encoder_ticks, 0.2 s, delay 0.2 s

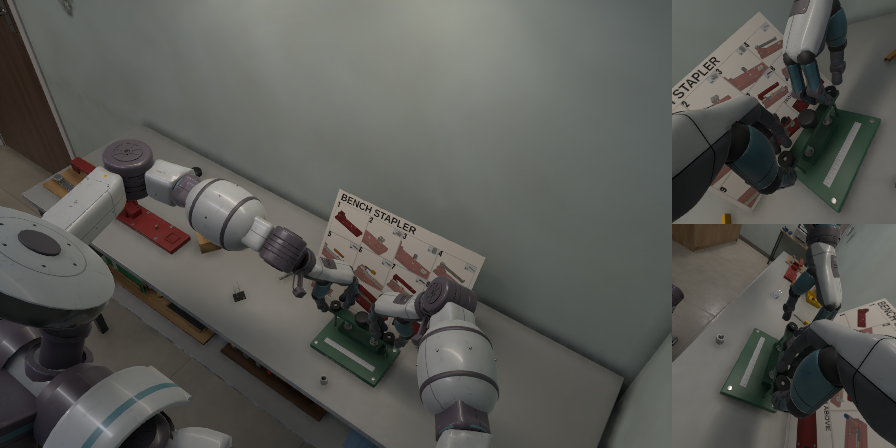R joints 109 70 -83 101 117 -66 -60, 666 -332 116, 0 1 -100, 12 99 1, 32, tips 21 32 153, 34 84 154, 9 84 155. L joints 119 21 -95 110 53 -66 65, 667 -171 117, 0 -1 -100, -84 54 0, 32, tips 21 -31 153, 34 -84 154, 9 -84 154. Torso joints 394. Base. Camera -37 -653 1250, 58 40 -71, 58 -82 1
3288,2841,1107,3196,3380,1301,1370,32,21,32,153,34,84,154,9,84,155,3400,2289,963,3299,2655,1299,2793,32,21,-31,153,34,-84,154,9,-84,154,394,0,0,2048

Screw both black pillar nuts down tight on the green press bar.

3316,2706,1094,3053,3438,962,912,32,21,32,153,34,84,154,9,84,155,3386,2158,977,3245,2627,909,3295,32,22,-31,153,34,-84,154,9,-84,154,392,0,0,2048
